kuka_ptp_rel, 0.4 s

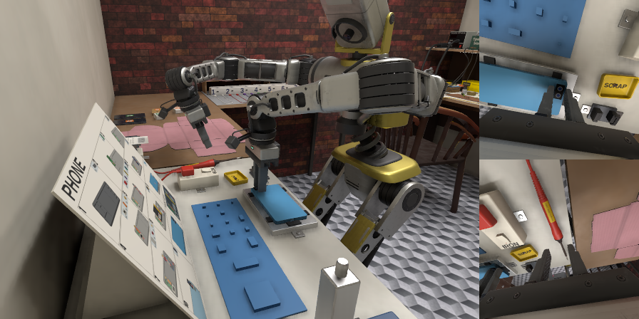R joints 93 30 -93 75 -71 102 -127, 465 -157 87, -34 4 -94, -11 -99 0, 33. L joints 103 28 -110 108 96 -74 -109, 399 82 36, 1 0 -100, -10 -99 0, 21. Torso joints 317. Base. Camera 743 719 409, -38 -84 -39, -91 41 0

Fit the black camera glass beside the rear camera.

L: PTP_REL {A1 0.53, A2 0.20, A3 0.62, A4 -0.09, A5 0.74, A6 -0.76, A7 -0.37}
L: GRIP(6.5)
